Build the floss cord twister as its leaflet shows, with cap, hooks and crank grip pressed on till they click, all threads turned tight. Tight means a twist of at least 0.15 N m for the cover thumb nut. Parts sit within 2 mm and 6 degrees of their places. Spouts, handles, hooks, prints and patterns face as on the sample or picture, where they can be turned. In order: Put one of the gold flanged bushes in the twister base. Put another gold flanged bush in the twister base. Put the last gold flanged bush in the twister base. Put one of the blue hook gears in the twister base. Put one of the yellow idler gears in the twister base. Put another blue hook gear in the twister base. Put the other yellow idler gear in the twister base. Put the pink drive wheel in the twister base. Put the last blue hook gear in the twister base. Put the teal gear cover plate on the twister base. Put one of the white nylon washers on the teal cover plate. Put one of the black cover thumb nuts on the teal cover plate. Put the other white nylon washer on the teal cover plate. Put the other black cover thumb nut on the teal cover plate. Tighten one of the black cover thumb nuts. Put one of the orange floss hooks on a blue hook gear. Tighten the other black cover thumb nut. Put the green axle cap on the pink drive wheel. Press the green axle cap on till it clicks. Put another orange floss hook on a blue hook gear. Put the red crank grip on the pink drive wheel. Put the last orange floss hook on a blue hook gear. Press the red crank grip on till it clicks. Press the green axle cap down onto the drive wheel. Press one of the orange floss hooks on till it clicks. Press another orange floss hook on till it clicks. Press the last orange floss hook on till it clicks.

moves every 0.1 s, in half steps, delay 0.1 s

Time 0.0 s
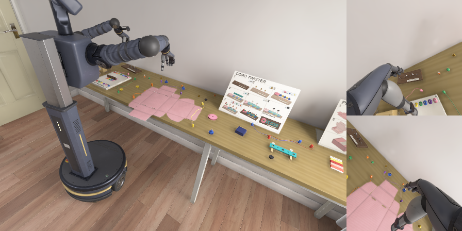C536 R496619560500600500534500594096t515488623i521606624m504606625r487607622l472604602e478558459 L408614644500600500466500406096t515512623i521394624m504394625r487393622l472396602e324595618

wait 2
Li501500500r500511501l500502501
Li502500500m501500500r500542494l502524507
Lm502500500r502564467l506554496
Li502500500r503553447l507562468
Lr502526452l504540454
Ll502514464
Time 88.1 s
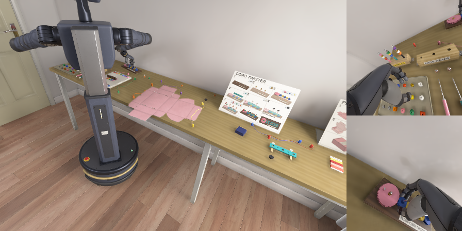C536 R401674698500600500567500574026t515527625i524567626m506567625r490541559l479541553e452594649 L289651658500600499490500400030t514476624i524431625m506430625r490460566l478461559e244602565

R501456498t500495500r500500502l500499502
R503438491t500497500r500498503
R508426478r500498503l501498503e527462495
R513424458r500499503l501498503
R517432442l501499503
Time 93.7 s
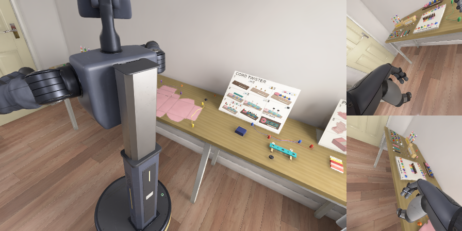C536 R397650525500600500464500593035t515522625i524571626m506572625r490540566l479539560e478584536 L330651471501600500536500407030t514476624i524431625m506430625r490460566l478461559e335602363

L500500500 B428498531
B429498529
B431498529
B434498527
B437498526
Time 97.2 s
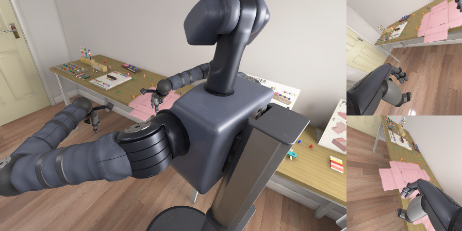C536 R493650473500600500474500597035t515522625i524571626m506572625r490540566l479539560e577584477 L420651427501600500526500404030t514476624i524431625m506430625r490460566l478461559e410602328

B500500423
B500500420
R503498499 B500500418
B500499416
B500499414
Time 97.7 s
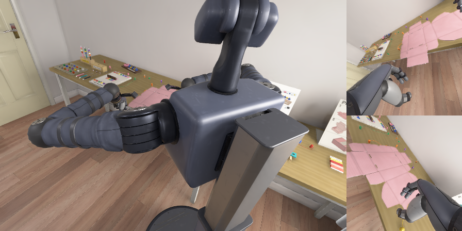C536 R532650483500600500503500600035t515522625i524571626m506572625r490540566l479539560e614584462 L448650459501600499497499400030t514476624i524431625m506430625r490460566l478461559e410602368

B499499413
B499499413
L501500498 B500499412
B500499412
B499499413
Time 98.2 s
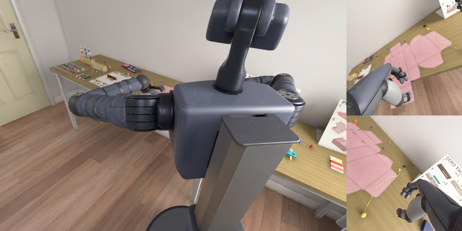C536 R576650479500600500535500594035t515522625i524571626m506572625r490540566l479539560e647584433 L489650484500600499466500406030t514476624i524431625m506430625r490460566l478461559e424602409

B499499414
B500499415
B500499417
B499499420
B499499423
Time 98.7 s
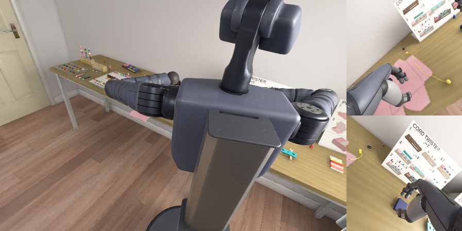C536 R615650463500600500562500578035t515522625i524571626m506572625r490540566l479539560e668584397 L535651494500600499438499421030t514476624i524431625m506430625r490460566l478461559e449602443

B499499425
B500499429
B499499433
R499500502 B499499437
R497500501 B499499441
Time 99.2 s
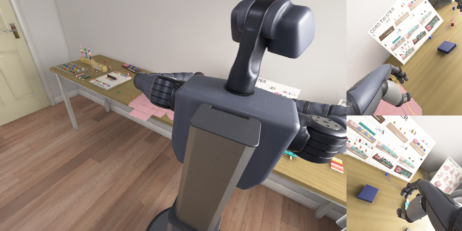C536 R643650440500600500581500559035t515522625i524571626m506572625r490540566l479539560e677584364 L574651491500600499420499440030t514476624i524431625m506430625r490460566l478461559e477602464

L498498499 B500499446
B500499451
L497500501 B499499457
B499499462
B499499467
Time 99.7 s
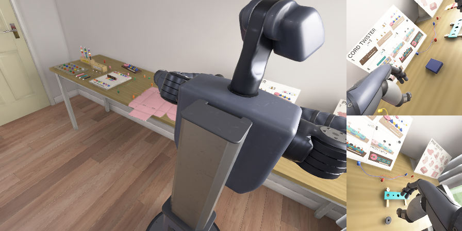C536 R659651420500600500590500543035t515522625i524571626m506572625r490540566l479539560e678584340 L599651483500600499410499456030t514476624i524431625m506430625r490460566l478461559e498602474

B499499472
R499500502 B499499479
B500499484
L497500501 B500499490
R499500502
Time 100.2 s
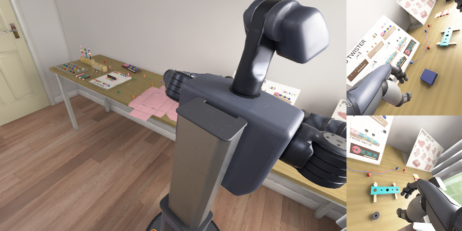C536 R665650410500600500594500535035t515522625i524571626m506572625r490540566l479539560e677584330 L611650477500600499407500464030t514476624i524431625m506430625r490460566l478461559e508602477

hold
hold
hold
hold
R504504506500496500500t500496500i500504500m500504500 B500500500
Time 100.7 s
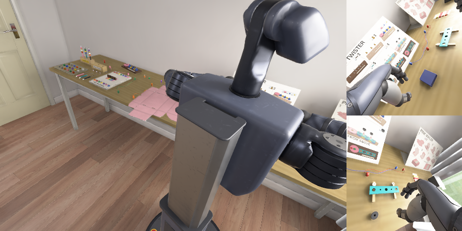C536 R665650410500600500594500535035t515522625i524571626m506572625r490540566l479539560e677584330 L611650477500600499407500464030t514476624i524431625m506430625r490460566l478461559e508602477

R508510514500490500500t500491500i500509500m500509500
R515522529500476500500
R524530543500460500500
R532540552500448500500
R533548555500442500500e499508504
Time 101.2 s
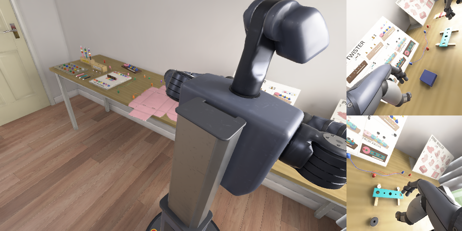C536 R669657418500600499581501559052t514514625i524580626m506580625r490540566l479539560e677586330 L611650477500600499407500464030t514476624i524431625m506430625r490460566l478461559e508602477

R529558549503444499500e497514509
R522560538503454499500e496518511
R513552522502472501500e496518511
R505534508500486500500
R502514501
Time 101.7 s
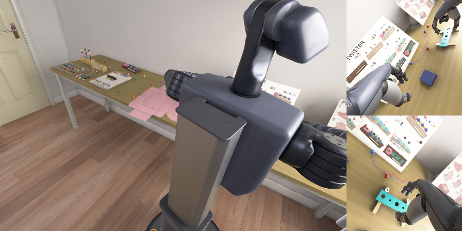C536 R674670427500600499556501583052t514513625i524580626m506581625r490540566l479539560e676590334 L611651477500600499407500464030t514476624i524431625m506430625r490460566l478461559e508602477

hold
R498500499502500501500
hold
hold
R501512498
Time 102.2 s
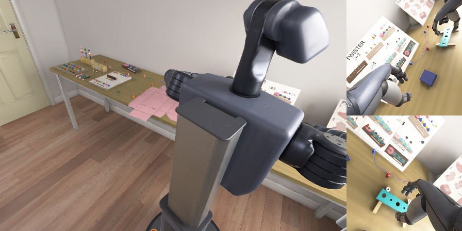C536 R674670427500600500556500583052t514513625i524580626m506581625r490540566l479539560e676590333 L611651477500600499407500464030t514476624i524431625m506430625r490460566l478461559e508602477

R499522497500498500500
R498526499
R500522500
R500522500
R500520500
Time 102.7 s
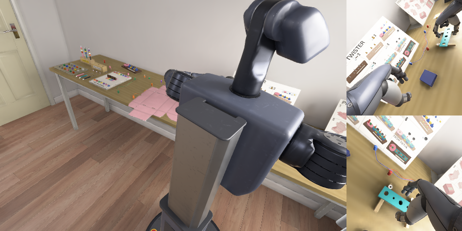C536 R674677427500600500555500583052t514513625i524580626m506581625r490540566l479539560e675594334 L611651477500600499407500464030t514476624i524431625m506430625r490460566l478461559e508602477

R500512500
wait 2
R500500500
Rt501506500i500495500m500496500
Rt501513500i500488500m500488500
Ri500488500
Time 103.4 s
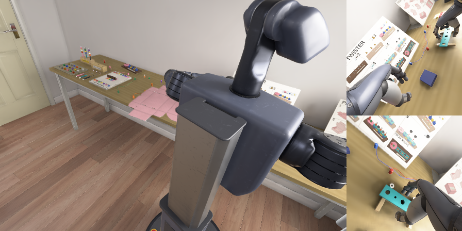C536 R674678427500600500555500583048t515516625i524578626m506579625r490540566l479539560e675595334 L611651477500600499407500464030t514476624i524431625m506430625r490460566l478461559e508602477

Rt500502500i499499500m500499500
Rt500506498i499497499m500499499r500500498l500501498
Rr500500497l501500497
R500498500m500497499
R500492500m500497500r500500497l501500497
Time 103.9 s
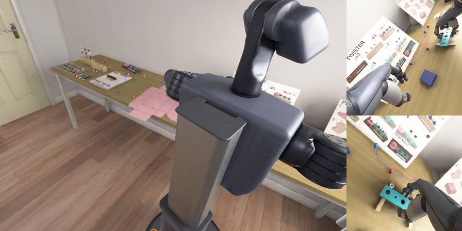C536 R674678427500600500555500583033t515524624i523571625m506572625r490540564l479539558e675595334 L611651477500600499407500464030t514476624i524431625m506430625r490460566l478461559e508602477

R500480500r500500497
R499460497l500500498
R496438494t501505500r500501498l500501498e509462486
R481412482e512448473
R464398465e512446455
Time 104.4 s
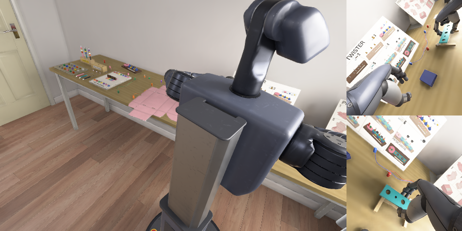C536 R674668426500600500555500583033t515524624i523571625m506571625r490540560l479540555e677587331 L611651477500600499407500464030t514476624i524431625m506430625r490460566l478461559e508602477

R447412448r500501499e509458446
R439438439e505468451
R452466450
R471484470
R488496487
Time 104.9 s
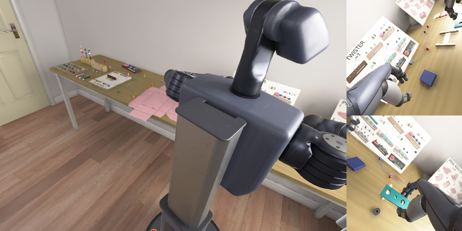C536 R661650413500600501555499583033t515524624i523571625m506571625r490541559l479540554e678580320 L611650477500600499407500464030t514476624i524431625m506430625r490460566l478461559e508602477

hold
hold
hold
B500500497
B500500487
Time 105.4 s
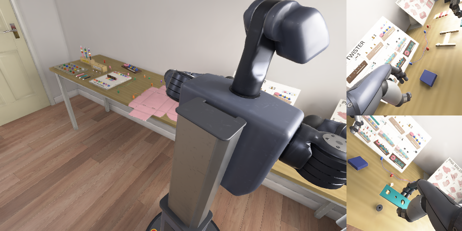C536 R660650412500600500555500583033t515524624i523571625m506571625r490541559l479540554e678580320 L611650477500600499407500465030t514476624i524431625m506430625r490460566l478461559e508602477

B500500473
R501500496 L503500497 B500500458
B501500446
B501500437
B501500431
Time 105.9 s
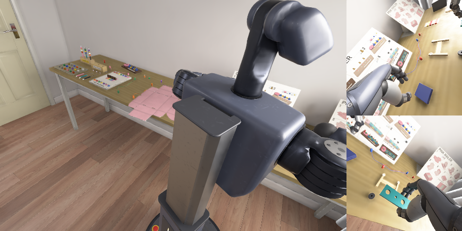C536 R670650393500600500568500573033t515524624i523571625m506571625r490541559l479540554e672580298 L632651465500600499402500480030t514476624i524431625m506430625r490460566l478461559e530602481

L501500498 B500500426
R499500497 L501498498 B500500424
B500500426
B501500431
B500500439
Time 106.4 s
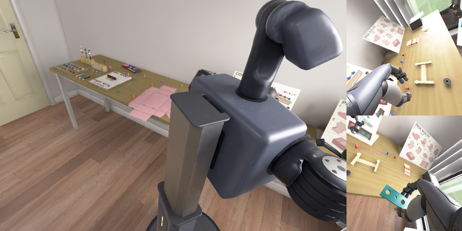C536 R678650357500600500585500553033t515524624i523571625m506571625r490541559l479540554e655580265 L661650436499600500400499507030t514476624i524431625m506430625r490460566l478461559e567602480

B500500448
R499498504 L497500503 B500500460
B500500473
L499500504 B500500488
R500500504 L498500506
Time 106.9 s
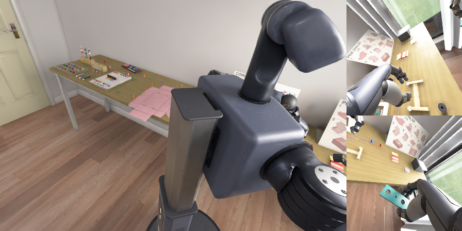C536 R678650339500600500591500541032t515524624i523571625m506571625r490541559l479540554e643580252 L671650420499600500402499520030t514476624i524431625m506430625r490460566l478461559e584602476

hold
hold
hold
hold
L507506503500502500500
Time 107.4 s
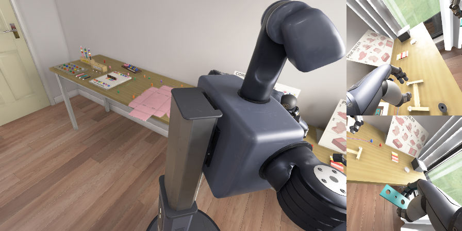C536 R678650340500600500591500541032t515524624i523571625m506571625r490541559l479540554e644581252 L671650421499600500402500520030t514476624i524431625m506430625r490460566l478461559e583602476

L519516507500506500500
L543532516500518500500
L564550524500530500500
L570568524501536498500
L563578521501532498500
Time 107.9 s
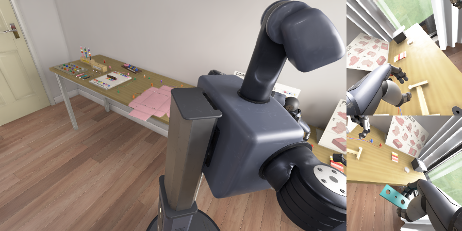C536 R678650340500600500591500541032t515524624i523571625m506571625r490541559l479540554e644580252 L683661426499600500408499538030t514476624i524431625m506430625r490460566l478461559e590605471

L537564514501522498500
L512540507501510498500
Rt499505499m500497499 L501516503
hold
hold
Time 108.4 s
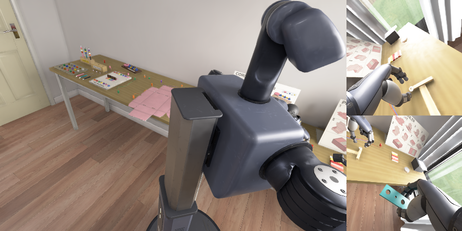C536 R678650340500600500591500541032t515524624i523571625m506571625r490541559l479540554e644580252 L688670428500600500412500547030t514476624i524431625m506430625r490460566l478461559e594609466

hold
L501512498500508500500
L501524496500516500500
L501528496
L503524499500504500500
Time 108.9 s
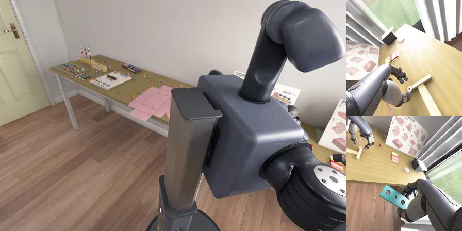C536 R678650340500600500591500541032t514524624i523571625m506571625r490541559l479540554e644580252 L688675427500600500416500554030t514476624i524431625m506430625r490460566l478461559e595611465

L500522500
Rt501505499 L499522502
L498514499
L500504500
hold
